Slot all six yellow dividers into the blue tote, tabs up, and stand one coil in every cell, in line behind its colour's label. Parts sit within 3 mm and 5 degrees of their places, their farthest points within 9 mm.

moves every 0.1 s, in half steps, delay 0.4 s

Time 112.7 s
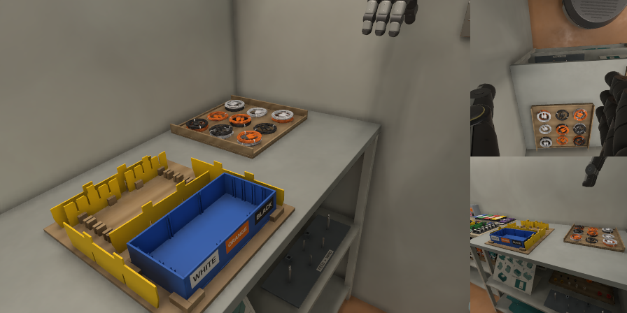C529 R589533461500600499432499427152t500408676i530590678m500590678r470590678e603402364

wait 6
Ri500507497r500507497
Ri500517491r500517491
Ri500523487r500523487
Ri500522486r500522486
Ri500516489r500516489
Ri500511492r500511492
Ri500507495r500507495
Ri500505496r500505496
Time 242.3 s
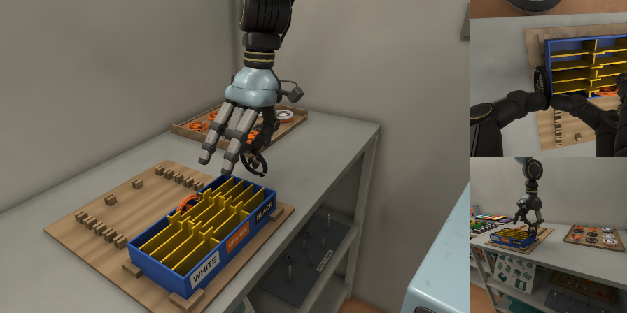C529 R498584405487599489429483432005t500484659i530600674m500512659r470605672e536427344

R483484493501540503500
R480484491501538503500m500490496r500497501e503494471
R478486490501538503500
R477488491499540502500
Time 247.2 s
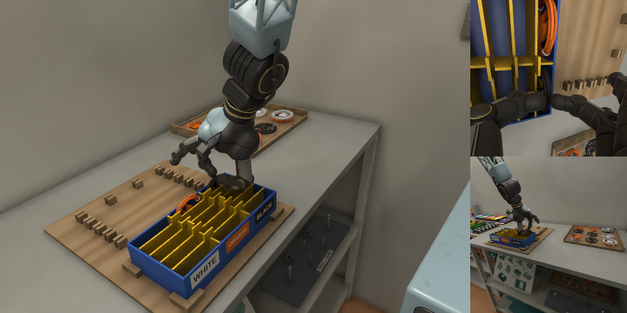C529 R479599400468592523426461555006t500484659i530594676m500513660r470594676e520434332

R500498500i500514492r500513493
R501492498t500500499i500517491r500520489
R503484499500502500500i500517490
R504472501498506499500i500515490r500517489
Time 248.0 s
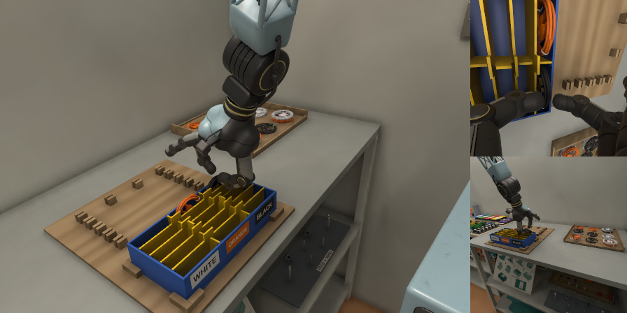C529 R479597400469592523427461556010t500482658i530614665m500515660r470616664e525431333

R505492518496526495500r500505496
R508490520496528495500r500505496
R508492527496532495500
R513494541495536494500e442536450
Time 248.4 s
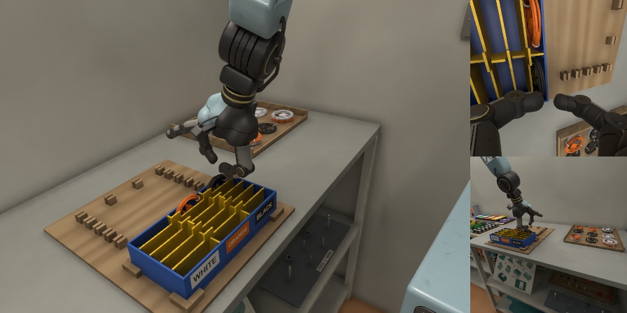C529 R480593403473593525434464566013t500481658i530624658m500517660r470620661e528429333

R517494553495538494500e434546459
R522494564495540494500
R523496569495540494500
R526500574495540494500
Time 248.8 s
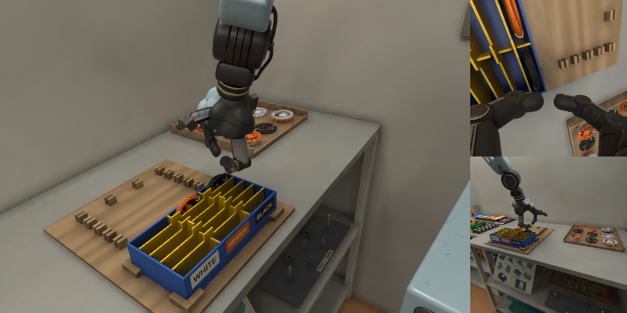C529 R482591409482595526449468580013t500481658i530624657m500517660r470625657e519435322

R527502580496540492500
R528502585497540493500e430570527
R530504589496540495500e434572542
R533506596496538495500e443572558
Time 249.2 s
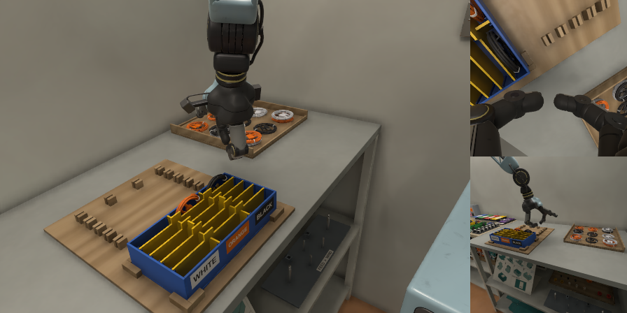C529 R487590422494597525472474592013t500481658i530624657m500517660r470625657e505445320

R536508598495538494500e449574569
R535508600495538494500e456574577
R534508599495540494500
R534510602496540495500
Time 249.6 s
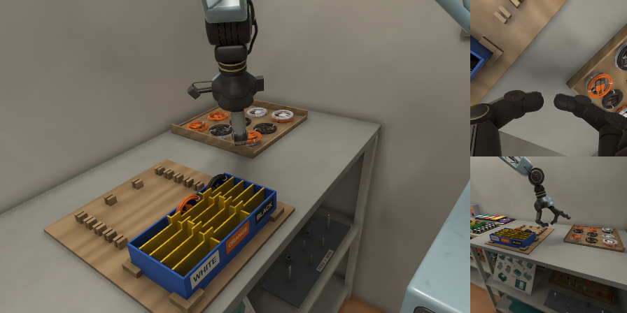C529 R494591440505597522498478598013t500481658i530624657m500517660r470625657e492460328

R537512601496538495500
R537512601496538495500e488574601
R535512600496538495500e494576603
R533514596495538494500e505574606
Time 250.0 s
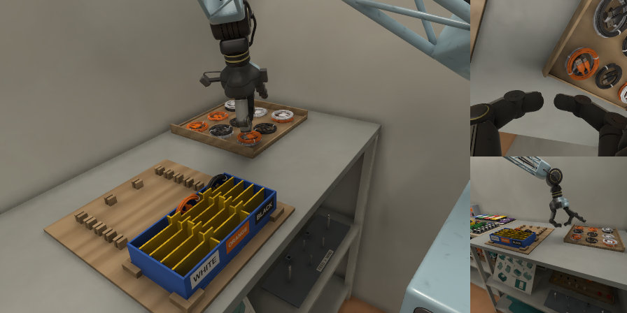C529 R501593460515598515524482595013t500481658i530624657m500517660r470625657e484475345

R533514593496540495500e516570606
R533516589496540495500e525568605
R531516585495538497500e533566603
R529516581495538497500
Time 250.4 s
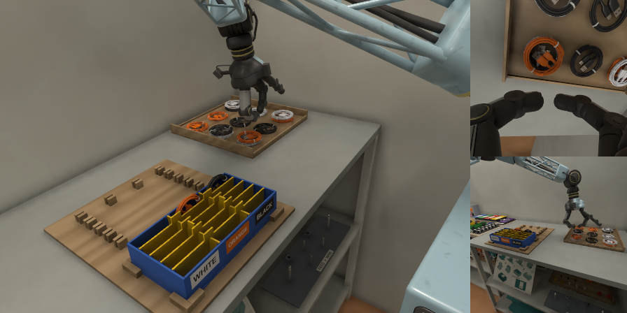C529 R508595480522597506549484586013t500481658i530624657m500517660r470625657e483490367

R528516575495538497500
R525516569496538495500
R523518562496538495500
R519518557495538497500
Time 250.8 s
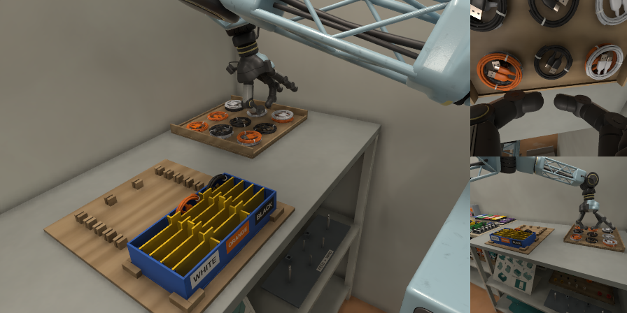C529 R514599497526596495570484570013t500481658i530624657m500517660r470625657e489504388

R517514546495532497500
R513510534497522498500
R507506517500512500500
hold
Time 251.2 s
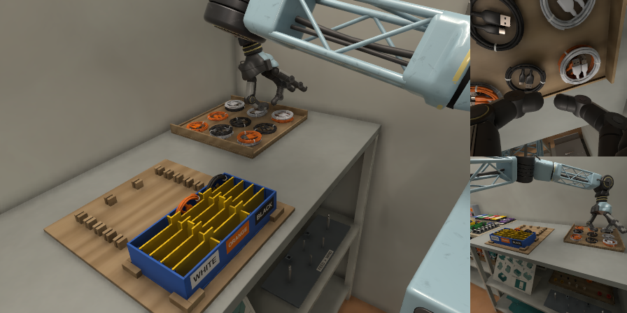C529 R519602510528595484586483549013t500481658i530624657m500517660r470625657e501515407

hold
R500498500500500500500
hold
R500500500
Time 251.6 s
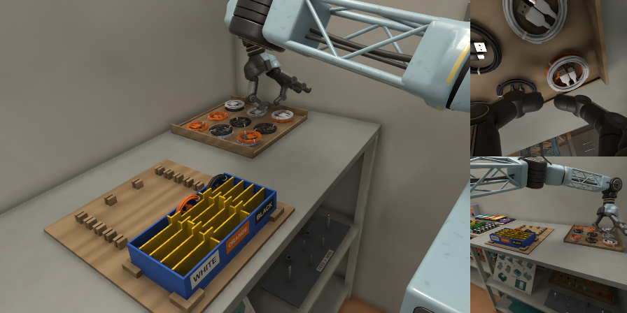C529 R521604514527594480590482539013t500481658i530624657m500517660r470625657e507519414

hold
R502506501
R505514503
R507528507499502502500e508524510
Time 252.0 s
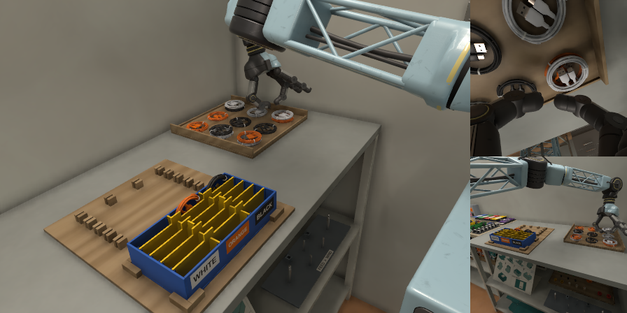C529 R521603514527594480590482539013t500481658i530624657m500517660r470625657e507519414

R509536508
R507540507
R502534504
R502524501
R502516501
